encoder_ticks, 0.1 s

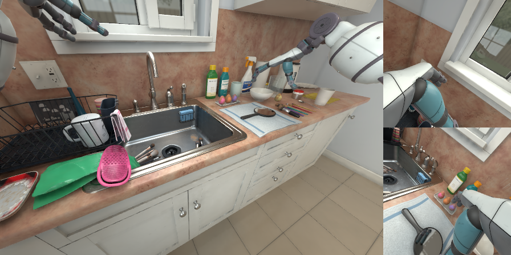R joints 131 82 -68 78 100 -83 -23, 685 -699 162, -1 0 -100, 94 35 -1, 119, tips 21 -36 139, 30 154 136, 6 155 137. L joints 117 20 -34 102 28 -103 105, 863 48 371, 59 -59 -55, -71 -71 0, 119, tips 21 13 152, 30 -130 154, 6 -130 154. Torso joints 274. Camera 260 -38 330, 76 -37 -54, -43 -90 0
3542,2985,1279,2930,3183,1099,1781,119,21,-36,139,30,154,136,6,155,137,3377,2273,1663,3214,2372,879,3239,119,21,13,152,30,-130,154,6,-130,154,274

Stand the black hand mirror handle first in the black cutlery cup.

3512,3001,1273,2945,3194,1134,1773,119,21,-28,144,30,143,146,6,144,146,3377,2274,1663,3214,2372,879,3238,119,21,13,152,30,-130,154,6,-130,154,274
